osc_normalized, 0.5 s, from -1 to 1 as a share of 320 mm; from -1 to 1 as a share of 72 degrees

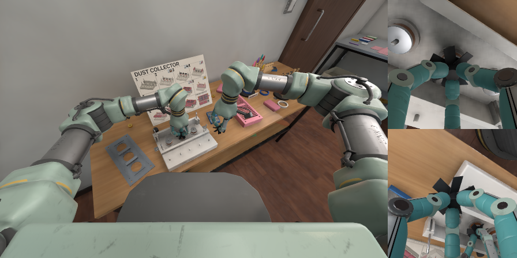R 477 -122 131, -3 6 -100, -49 87 6, 11, tips 0 -12 145, 13 7 146, -12 7 146. L 499 66 49, 1 -1 -100, 100 -1 1, 11, tips 0 14 145, 12 -7 145, -12 -7 145. Base. Head 0 52. Camera 96 0 593, 62 0 -79, 0 -100 0

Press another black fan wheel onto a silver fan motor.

[0.004, -0.001, -0.002, 0.000, 0.000, 0.000, 1.00, 0.000, 0.000, 0.000, -0.001, -0.005, 0.000, 0.000, 0.000, 0.000, 0.005, -0.001, 0.056, 0.000, 0.000, 0.000, 0.74, 0.000, 0.050, 0.017, 0.063, -0.038, 0.031, -0.062, -0.038, 0.030, 0.000, 0.000, 0.000, 0.000, 0.000]
